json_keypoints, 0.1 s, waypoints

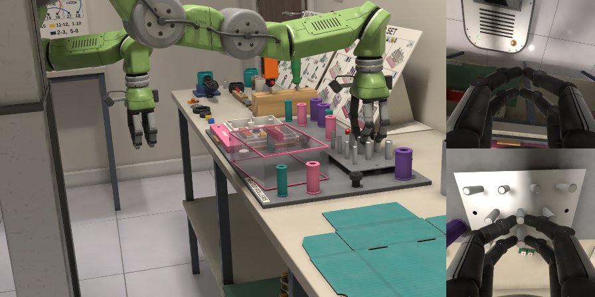R 628 -106 847, 0 0 -100, 0 100 0, 6, tips 18 -11 146, 18 11 146, -18 12 146, -18 -12 146. L 142 182 811, 0 0 -100, -14 99 0, 0, tips 18 10 144, 18 -5 144, -18 -9 144, -18 6 144. Base. Camera 51 -1343 1245, 18 94 -29, 98 -21 -6
{"right": {"points": [628.6, -105.7, 966.9, 628.5, -118.9, 846.9, 628.4, -92.8, 846.9], "thumb": [18.0, -10.8, 145.7], "index": [18.4, 11.3, 145.6], "middle": [-18.4, 12.5, 145.9], "ring": [-18.4, -12.1, 146.0]}, "left": {"points": [141.9, 181.9, 930.8, 140.1, 191.4, 810.8, 143.0, 171.6, 810.9], "thumb": [18.1, 10.4, 143.7], "index": [18.4, -5.3, 144.3], "middle": [-18.4, -8.9, 144.0], "ring": [-18.4, 6.4, 143.7]}, "base": [0.0, 0.0, 0.000]}

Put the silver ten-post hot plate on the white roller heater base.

{"right": {"points": [627.8, -105.0, 978.6, 627.9, -115.1, 858.7, 627.8, -95.1, 858.6], "thumb": [18.2, 9.6, 134.7], "index": [18.4, -17.2, 129.1], "middle": [-18.4, -18.0, 128.5], "ring": [-18.4, 18.4, 128.5]}, "left": {"points": [141.4, 182.8, 931.3, 139.8, 192.3, 811.3, 142.6, 172.5, 811.3], "thumb": [18.1, -14.0, 129.2], "index": [18.4, 27.7, 119.5], "middle": [-18.4, 24.0, 120.2], "ring": [-18.4, -26.5, 119.8]}}
